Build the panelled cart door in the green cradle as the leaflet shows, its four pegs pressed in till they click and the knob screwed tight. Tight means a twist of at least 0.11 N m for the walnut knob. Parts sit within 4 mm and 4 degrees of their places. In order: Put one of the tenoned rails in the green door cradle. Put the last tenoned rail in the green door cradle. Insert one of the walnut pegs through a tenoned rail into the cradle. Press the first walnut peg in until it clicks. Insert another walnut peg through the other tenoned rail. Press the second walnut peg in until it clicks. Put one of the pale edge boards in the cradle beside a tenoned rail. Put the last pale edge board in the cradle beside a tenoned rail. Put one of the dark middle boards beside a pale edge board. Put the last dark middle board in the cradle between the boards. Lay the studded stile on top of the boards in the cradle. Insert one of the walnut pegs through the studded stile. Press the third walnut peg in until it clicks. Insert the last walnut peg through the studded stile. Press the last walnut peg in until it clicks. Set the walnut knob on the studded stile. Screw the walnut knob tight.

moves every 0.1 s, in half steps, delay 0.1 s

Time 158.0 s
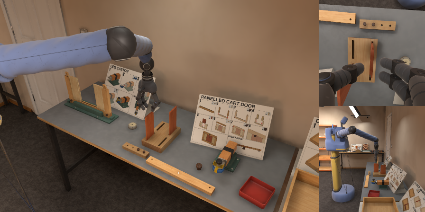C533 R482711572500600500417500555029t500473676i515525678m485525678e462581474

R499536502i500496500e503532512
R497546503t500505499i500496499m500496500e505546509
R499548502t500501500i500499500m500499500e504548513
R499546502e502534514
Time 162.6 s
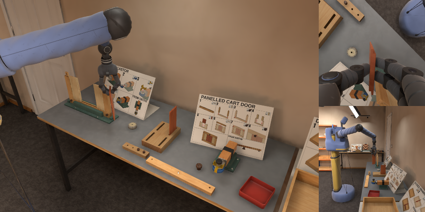C533 R422699601499600499401499487003t500487676i515512678m485512677e456573505

R393496582501462502500e458498606
R395498581501462504500e452500606
R395500583501462504500e444500608
R403502587501462502500
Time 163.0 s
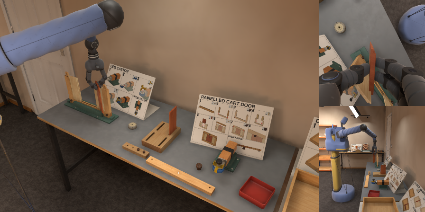C533 R397699621498600498410497456003t500487676i515512678m485512677e443571534

R407504594501460502500t500520490i500481491
R413510603501460502500
R420514605501462502500e417512608
R425518607501462502500e415512600
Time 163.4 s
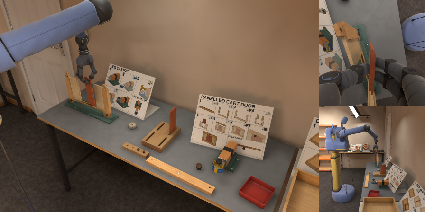C533 R380701640498600496425496434003t500487676i515512678m485512677e431572552

R433520605502464501500e414518592
R446534587502470499500
R461542559502480499500
R481530528504490499500
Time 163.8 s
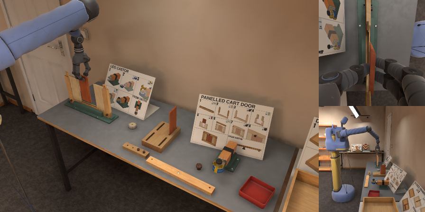C533 R368708660498600495443495418003t500487676i515512678m485512677e413575573

R496508507
hold
hold
R496498499
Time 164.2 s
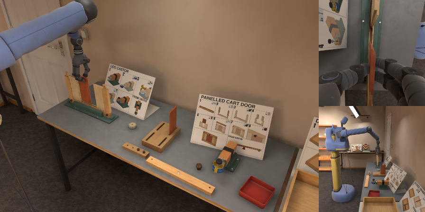C533 R367710662498600497445496416003t500487676i515512678m485512677e409578576

R496498501500500500500
R496500499
R497504497
R499506496502502499500
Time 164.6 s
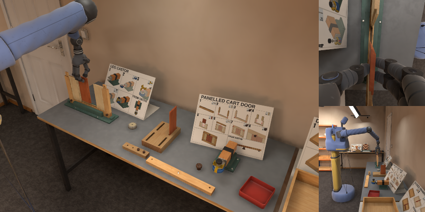C533 R366711663498600496445496416003t500487676i515512678m485512677e409578576

R499506496
R497506497
R498506499
R496506499
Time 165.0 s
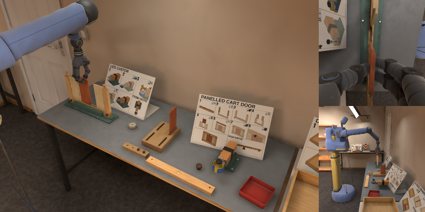C533 R367713662498600497444497417003t500487676i515512678m485512677e410580575

R496506499
R496508499
R498508501
R498506499
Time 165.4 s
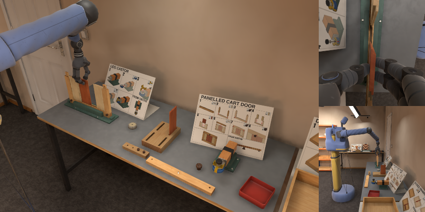C533 R366715662498600497444497417003t500487676i515512678m485512677e410581576

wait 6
R496498499
hold
R498498499
hold
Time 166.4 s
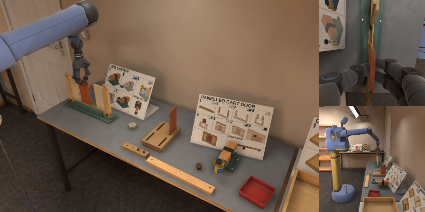C533 R366716662498600497444497417003t500487676i515512678m485512677e410582576

hold
R499496496503498503500
R501494496506498505500
R498494499505496503500
R490496503502496501500
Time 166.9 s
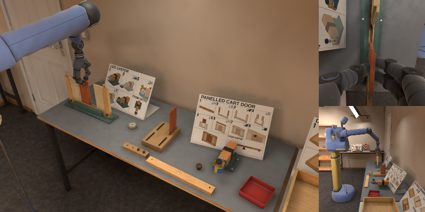C533 R367716662496600500446498416003t500487676i515512678m485512677e413582574

R487498504
R487498506500498500500
R487498506
R489496505500500500500
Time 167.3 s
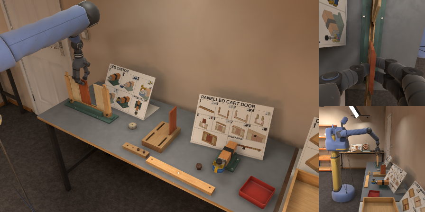C533 R365716663496600500447498415003t500487676i515512678m485512677e411582575

R489496505501504502500
R489498505501504502500
R491502505
R491502505500502500500
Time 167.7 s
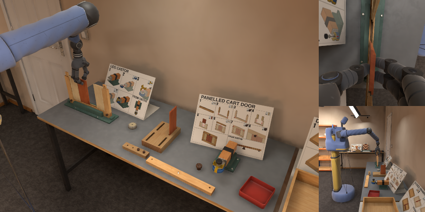C533 R363716664495600500445497416003t500487676i515512678m485512677e411583576

R492500502
hold
hold
hold
Rt500510496i500490496m500491496
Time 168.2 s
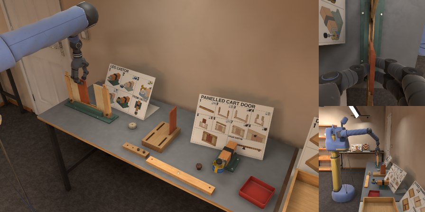C533 R363717665496600500444497417003t500487676i515512678m485512677e410584577

Rt500499500i500499500m500499500
R498496499t500499500i500501500m500501500
R498496499t500498500i500503500m500503500
R498494499t500497500i500504500m500504500
R496490499t500492500i500510500m500508500
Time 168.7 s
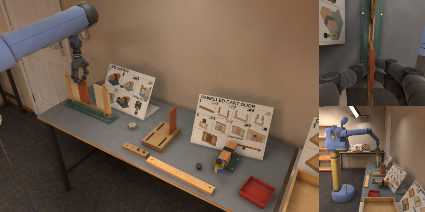C533 R363716665495600500444497417007t500484676i515513678m485514678e410584576

R496472499t500490500i500511500m500510500
R496454499e496474499
R498444501e495464497
R498446501
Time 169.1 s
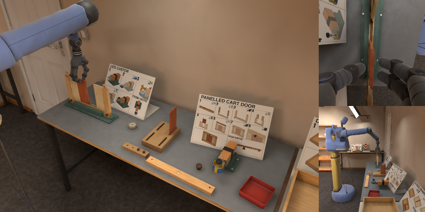C533 R363711664495600500444497417026t500475676i515524678m485523678e410580575

R498466499m500501500
hold
hold
hold
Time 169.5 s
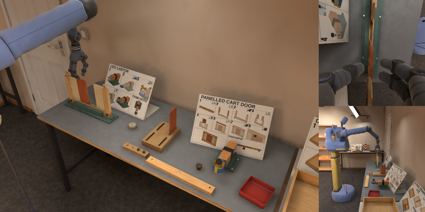C533 R363704664495600500444497417029t500473676i515525678m485525678e410575574

R546486474499516498500
R595474447499530498500
R622468433500536500500
R620472431498534501500e574494420
